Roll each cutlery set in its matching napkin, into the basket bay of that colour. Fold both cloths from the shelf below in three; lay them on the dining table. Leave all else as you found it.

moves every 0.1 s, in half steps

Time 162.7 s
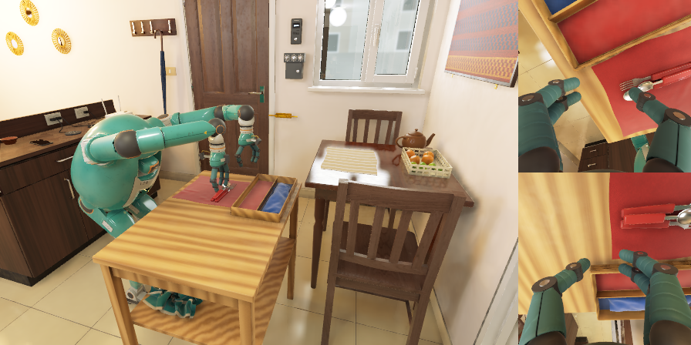C523 R459618507500600500531500595041t500470646i512528646m488528647e393564472 L484618565500600500432500427071t500545642i512457644m488457644e450571630

Lt500522506i500475505m500475505
Lt500528502i500475503m500474503
Lt500519500i500485501m500485501
Li500490499m500490499
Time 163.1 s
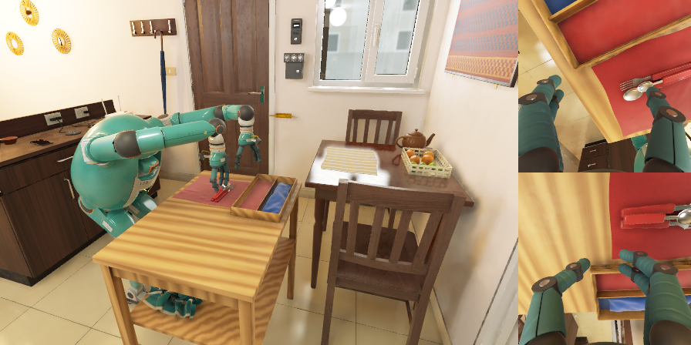C523 R459618507500600500531500595041t500470646i512528646m488528647e393564472 L484618565500600500432500427126t500573646i512430648m488430648e450571630

Lt500504499
Li500497499m500497499
Lt500497499i500503499m500503499
Lt500488500i500512500m500512500
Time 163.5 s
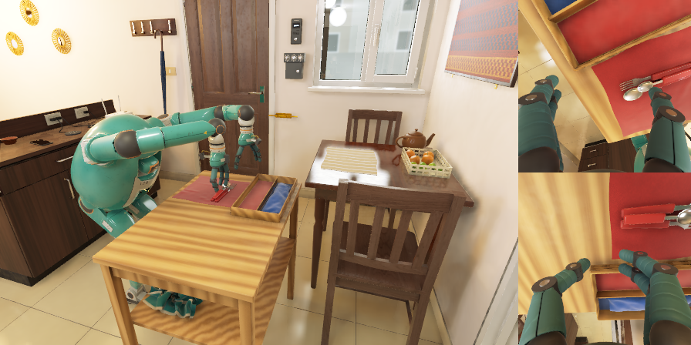C523 R459618507500600500531500595041t500470646i512528646m488528647e393564472 L484618565500600500432500427126t500573646i512429647m488429647e450571630

R502502502 L500502500500498500500t500488500m500511500
R504504504 L500506500500496500500t500489500i500511500m500511500
R504506506 L500508498500494500500t500493499i500510499m500511499
R504508506 L500508498500492500500t500494500i500511500m500511500
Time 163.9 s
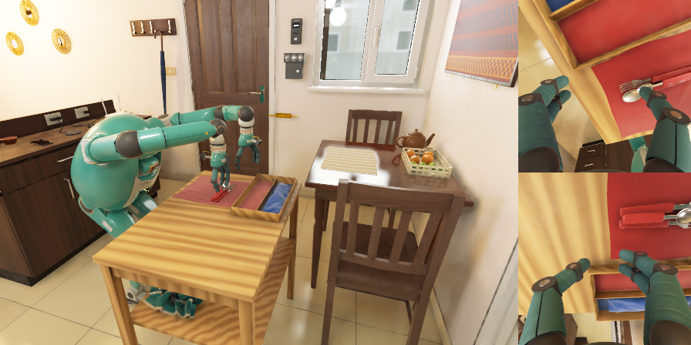C523 R460619508500600500531500595041t500470646i512528646m488528647e394565473 L484619564500600500434500425099t500559646i512443647m488444647e450571630

R506508506500500498500 L500508498500492498500t500495500i500511500m500511500
R507508508 L500510498500492498500t500494500i500512500m500512500
R507508508 L500510500500490500500t500493500i500511500m500511500
R507508508 L498508498500490500500t500492500i500511500m500512500
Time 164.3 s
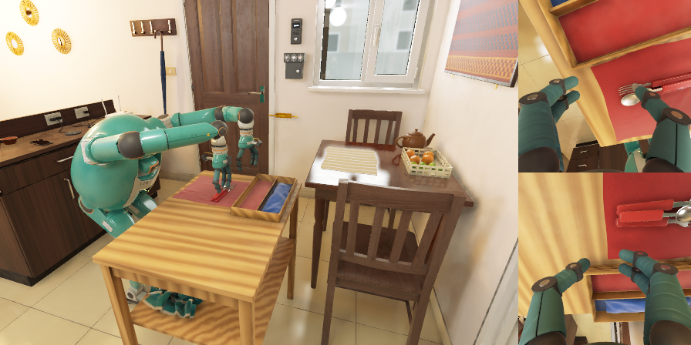C523 R461621510500600500531500595041t500470646i512528646m488528647e395566474 L484621564500600500440500420079t500552646i512456647m488457647e450572630

R507508508 L498508498498492500500t500491500i500512500m500512500
R507508508 L500510498498492500500t500491500i500512500m500512500
R507510508500500498500 L500510500500492498500t500491500i500511500m500510500
R507510508 L500510498500492498500t500491500i500505500m500505500
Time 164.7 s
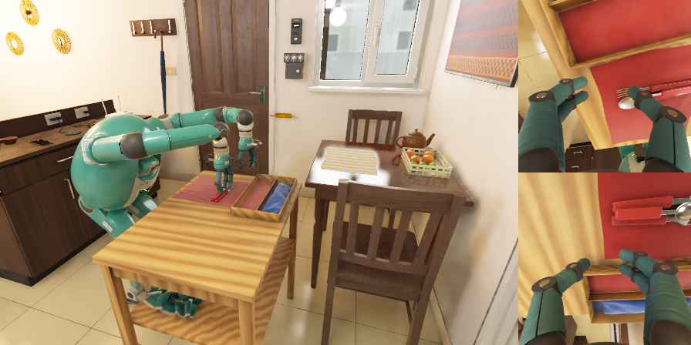C523 R463622511501600500531500595041t500470646i512528646m488528647e396567475 L484623564501600499444500417058t500543646i512468647m488468647e450573631

R507508508 L500508498500490500500t500489500i500504500m500504500
R507508508 L500510498500490500500t500488500
R506510506 L500510498500492500500t500498499i500504499m500504499
R506510506 L500510498500492500500t500498500i500501500m500501500
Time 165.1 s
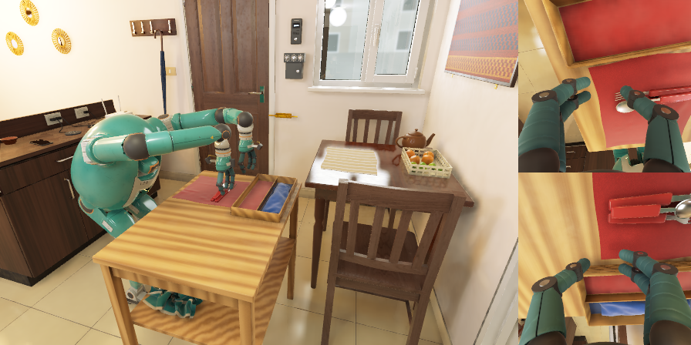C523 R464625513501600500531500595041t500470646i512528646m488528647e398568476 L484625563501600500451500413043t500533645i512472647m488473646e450574630

R507508508500500498500 L498508498500492498500t500497500
R507508508 L498508500500492498500t500496500
R507508508 L500508500500490500500
R509508507 L500510498498490500500
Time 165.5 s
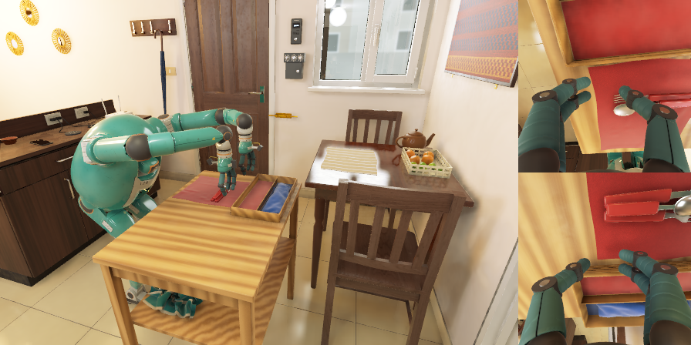C523 R466627515502600500531500595041t500470646i512528646m488528647e399569478 L484627563502600500457501410041t500530645i512472647m488472647e451575631

R509508507 L500510498498492500500
R507508508498500498500 L500510498500492500500
R507508508 L500510498500492498500
R507508508 L498510498500492498500
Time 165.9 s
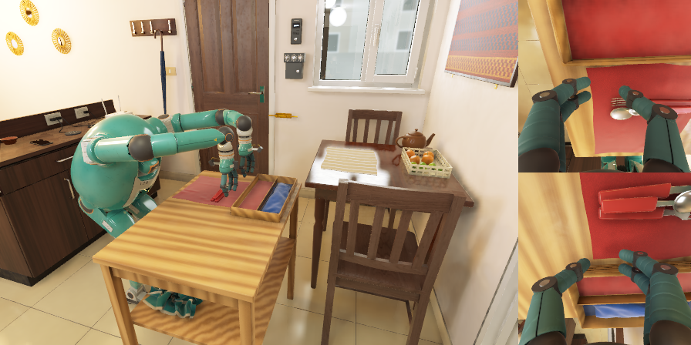C523 R467628516503600499531500595041t500470646i512528646m488528647e400570479 L484629563503600499463500407041t500530645i512472647m488472647e451576631

R506508506 L500510500500490500500
R504508506 L500508498500492500500
R504508506 L500508498500494500500
R504506504 L500506500500496500500
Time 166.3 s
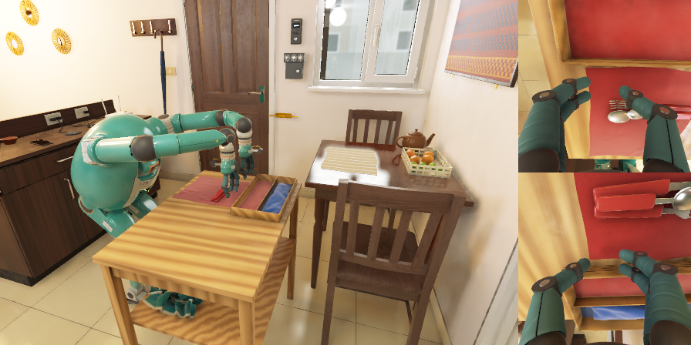C523 R468630518503600499531500595041t500470646i512528646m488528647e402571481 L484631563503600499468500405041t500530645i512472647m488472647e451577631

L500504500500496500500
R502502502
hold
R500500500
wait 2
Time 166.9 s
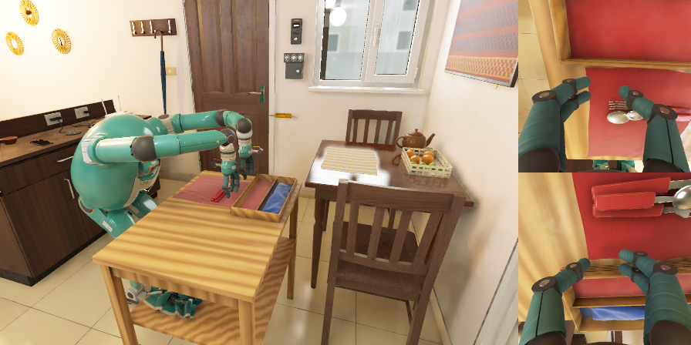C523 R469630518503600499531500595041t500470646i512528646m488528647e402571481 L483632563503600499469500405041t500530645i512472647m488472647e451577631

R500502500 L500502500
R500506500 L500506500
R500514500 L502514500
R502520502500500498500 L502522500
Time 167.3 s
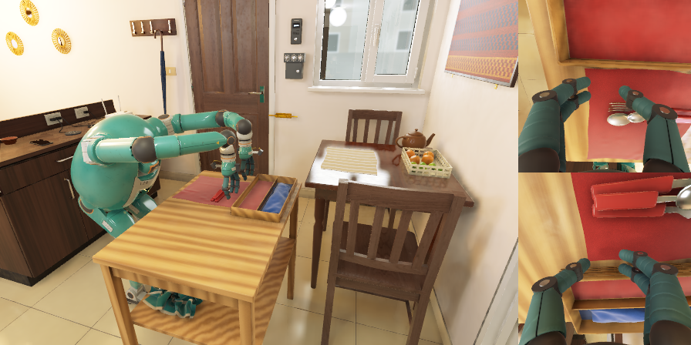C523 R469633518503600499531500595041t500470646i512528646m488528647e402572481 L484634562503600499469500405041t500530645i512472647m488472647e451578631

R504526502 L502528500
R502528502e504506502 L504532500498500498500
R502528502 L504530498
R502522502502498500500 L504524500
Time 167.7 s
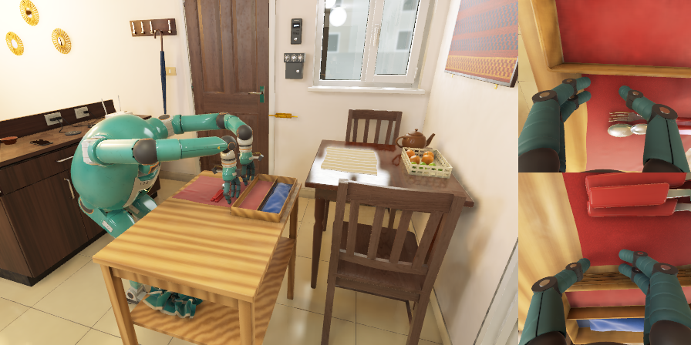C523 R470638518504600499531500595041t500470646i512528646m488528647e403574481 L484640562504600499469500405041t500530645i512472647m488472647e451581631

R502516500 L502516500
R500510500500500500500 L500512500
R500504500
R500502500
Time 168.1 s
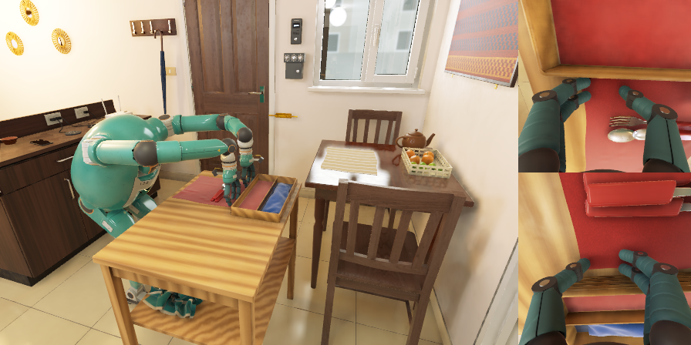C523 R470640518504600499531500595041t500470646i512528646m488528647e403576481 L484642562504600499469500405041t500530645i512472647m488472647e451583631

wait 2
L502500500
R500502500 L502502500
R500504500 L500504500
R500506500 L500506500
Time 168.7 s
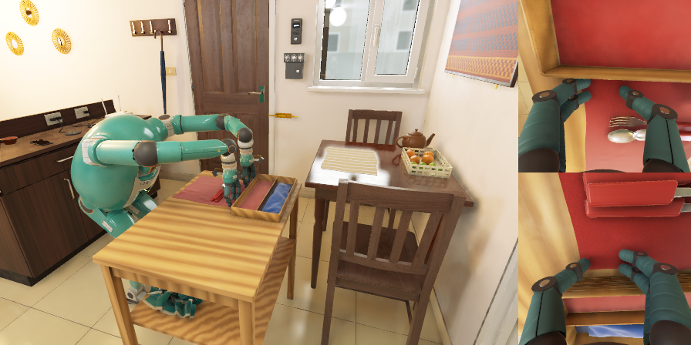C523 R470641518504600499531500595041t500470646i512528646m488528647e403576481 L485643562504600498469500405041t500530645i512472647m488472647e451583631

R500506500 L500506500
R500508500 L500506500
hold
Ri500501501 L500508500m500499500
Rt500501500
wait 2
Rt500505500i500496501m500495500 L500506498t500495500i500506500m500504501
